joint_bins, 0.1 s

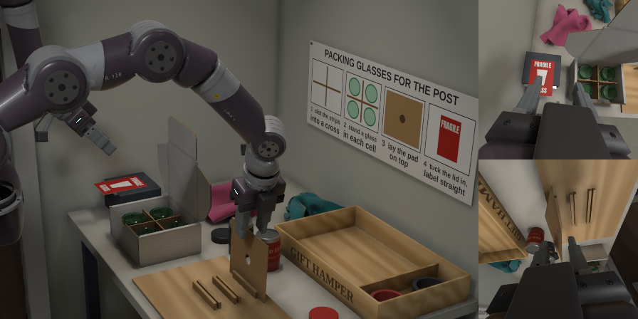R joints 8 58 8 71 26 46 65, 569 -187 153, 4 31 -95, -100 3 -3, 36. L joints 23 4 56 110 -37 -32 10, 438 273 205, 65 -6 -75, -9 -100 1, 57. Torso joints 853. Base. Camera -139 -1389 838, 46 81 -36, 87 -49 1

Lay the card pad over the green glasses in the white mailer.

128 131 129 126 129 126 127 97 128 128 128 128 128 128 128 155 128 128 128 128
